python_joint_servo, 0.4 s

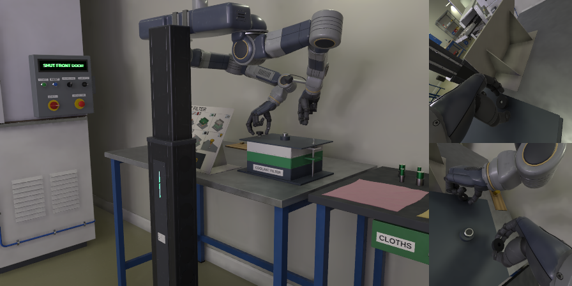R joints 85 97 -111 119 103 -34 -27, 374 -242 1078, 0 0 -100, 65 76 0, 23, tips 15 26 124, 24 64 126, 6 64 125, -10 43 56, -22 42 51. L joints -15 82 -105 66 113 -101 -140, 317 -52 1022, 0 0 -100, 76 -65 0, 45, tips 15 -17 124, 24 -77 125, 6 -77 125, -10 -40 66, -21 -39 60. Torso joints 732. Base. Camera -962 -1181 1270, 66 73 -17, 74 -67 -1
right.servo_j([1.485, 1.694, -1.937, 2.079, 1.798, -0.587, -0.469])
right.gripper.move(0.023)
right.move_thumb(0.015, 0.026, 0.124)
right.move_index(0.024, 0.064, 0.126)
right.move_middle(0.006, 0.064, 0.125)
right.move_ring(-0.010, 0.043, 0.056)
right.move_little(-0.022, 0.042, 0.051)
left.servo_j([-0.264, 1.434, -1.834, 1.154, 1.972, -1.771, -2.436])
left.gripper.move(0.045)
left.move_thumb(0.015, -0.017, 0.124)
left.move_index(0.024, -0.077, 0.125)
left.move_middle(0.006, -0.077, 0.125)
left.move_ring(-0.010, -0.040, 0.066)
left.move_little(-0.021, -0.039, 0.060)
torso.move(0.732)
base.move(0.000, 0.000, 0.000)

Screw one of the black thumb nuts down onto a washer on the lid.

right.servo_j([1.485, 1.699, -1.930, 2.082, 1.803, -0.591, -0.466])
right.gripper.move(0.008)
right.move_thumb(0.017, 0.042, 0.120)
right.move_index(0.022, 0.053, 0.123)
right.move_middle(0.006, 0.061, 0.124)
right.move_ring(-0.011, 0.042, 0.056)
right.move_little(-0.021, 0.042, 0.052)
left.servo_j([-0.220, 1.429, -1.819, 1.159, 2.012, -1.737, -2.334])
left.move_middle(0.006, -0.076, 0.125)
left.move_little(-0.021, -0.040, 0.059)
torso.move(0.730)
